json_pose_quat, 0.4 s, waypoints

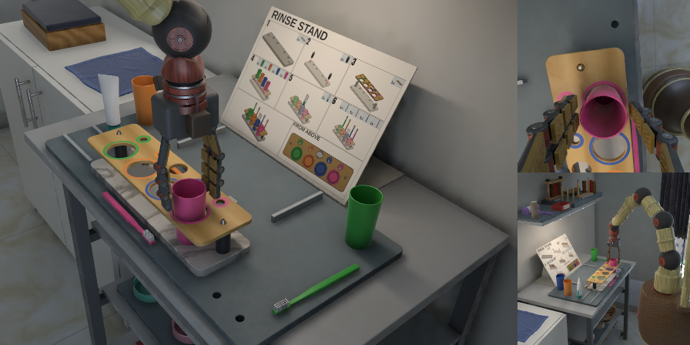R 356 -516 961, 1 -1 -100, -90 43 -1, 70. Base. Camera -259 -968 1519, 73 39 -56, 49 -87 5
{"arm": {"position": [0.356, -0.516, 0.961], "rotation": [0.000, -0.536, 0.845, -0.006], "gripper": 0.070}, "base": [0.000, 0.000, 0.000]}

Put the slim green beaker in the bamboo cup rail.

{"arm": {"position": [0.356, -0.516, 0.977]}}
